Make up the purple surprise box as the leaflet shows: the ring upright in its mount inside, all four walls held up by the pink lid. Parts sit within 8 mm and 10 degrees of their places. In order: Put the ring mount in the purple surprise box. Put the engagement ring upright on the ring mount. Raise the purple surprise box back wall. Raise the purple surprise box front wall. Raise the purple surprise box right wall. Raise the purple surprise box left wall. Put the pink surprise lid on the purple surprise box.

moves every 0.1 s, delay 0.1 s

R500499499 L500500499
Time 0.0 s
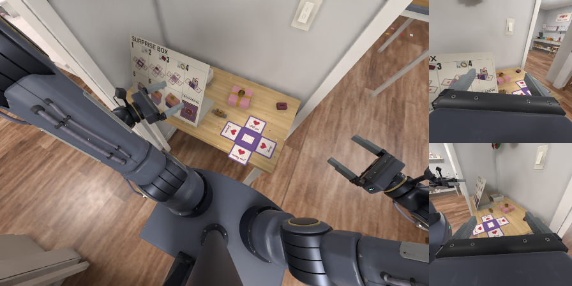C565 R594613297440515579579497561110e597538224 L460612350580507560560502420110e426534294

B495502503
B483506511
R497499498 B470509519
B465511522
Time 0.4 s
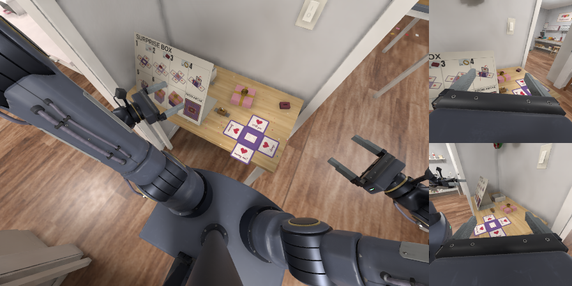C565 R593613297440515579579497561110e597538223 L460612350580507560560502420110e427534294

B469510520
B483505511
hold
hold
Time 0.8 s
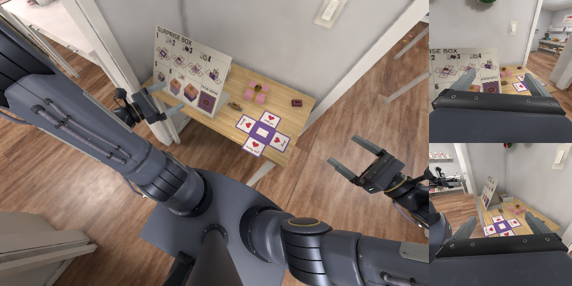C565 R594612298440515579579496561110e598538225 L461612351580507560560502420110e428534295

hold
L498499499
hold
hold
